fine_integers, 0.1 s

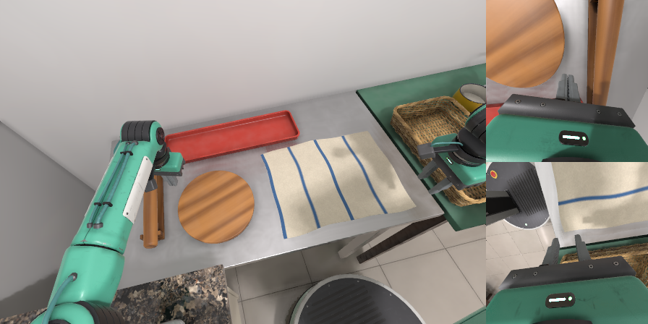R 369 -172 938, 0 -1 -100, 99 -17 0, 32. L 673 434 880, -1 0 -100, 44 90 0, 1. Camera 274 323 1477, 53 -15 -84, -37 -93 -7
36891,-17172,93842,23970,20267,-97,3198,67346,43439,88035,-7087,-30545,-38,126

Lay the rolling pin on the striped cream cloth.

36895,-17162,93846,23968,20265,-100,3198,68586,46653,88511,-5209,-30911,-21,4126
